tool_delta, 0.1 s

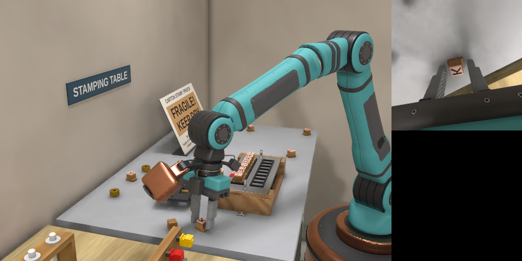R 11 503 898, -9 99 -10, 75 0 -67, 37. Camera 527, 0 29 96, 100 1 0

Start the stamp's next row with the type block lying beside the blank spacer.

R500500500500500500477
